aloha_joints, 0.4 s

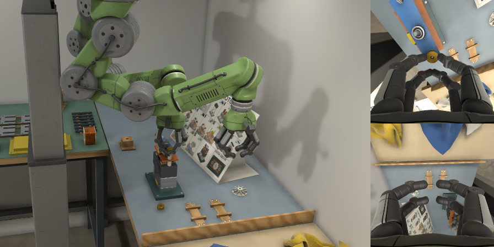R joints 20 -35 95 57 110 159 -90, 415 -320 1074, 0 0 -100, -100 -1 0, 14, tips 18 -15 131, 18 15 131, -18 15 131, -18 -15 130. L joints -57 -29 70 70 122 145 -31, 274 -101 989, -1 0 -100, 87 -50 0, 18, tips 20 17 145, 18 -17 146, -18 -4 145, -18 5 145. Torso joints 827. Base. Camera -103 -1388 1703, 29 86 -42, 96 -29 7
[-0.991, -0.499, 1.220, 1.222, 2.135, 2.534, -0.539, 0.14, 0.020, 0.017, 0.145, 0.018, -0.017, 0.146, -0.018, -0.004, 0.145, -0.018, 0.005, 0.145, 0.349, -0.614, 1.657, 0.993, 1.927, 2.775, -1.576, 0.11, 0.018, -0.015, 0.131, 0.018, 0.015, 0.131, -0.018, 0.015, 0.131, -0.018, -0.015, 0.130, 0.827, 0.000, 0.000, 0.000]

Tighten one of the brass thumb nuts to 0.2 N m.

[-0.999, -0.523, 1.248, 1.211, 2.144, 2.516, -0.655, 0.03, 0.019, -0.013, 0.129, 0.019, 0.026, 0.119, -0.018, 0.037, 0.112, -0.018, -0.036, 0.113, 0.349, -0.614, 1.657, 0.993, 1.927, 2.775, -1.576, 0.11, 0.018, -0.015, 0.131, 0.018, 0.015, 0.131, -0.018, 0.015, 0.131, -0.018, -0.015, 0.130, 0.827, 0.000, 0.000, 0.000]
